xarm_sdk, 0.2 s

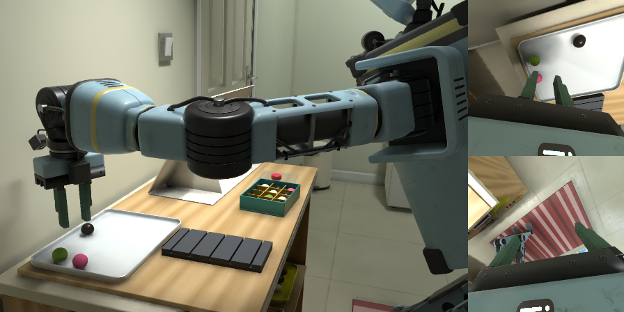R 402 -459 215, -1 -1 -100, 0 -100 1, 110. L 519 606 97, -1 0 -100, -9 -100 0, 32. Base. Camera -160 991 423, 60 -75 -27, -78 -63 2
right.set_servo_cartesian([401.5, -459.3, 215.5, 179.7, 0.3, 0.0])
right.set_gripper_position(850)
left.set_servo_cartesian([518.9, 606.5, 97.2, 179.8, 0.4, -5.0])
left.set_gripper_position(245)
base.move(0.0, 0.0, 0.0)

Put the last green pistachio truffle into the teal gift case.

right.set_servo_cartesian([401.5, -459.3, 215.4, 179.7, 0.3, 0.0])
left.set_servo_cartesian([529.8, 631.2, 82.2, 180.3, 0.3, -0.5])
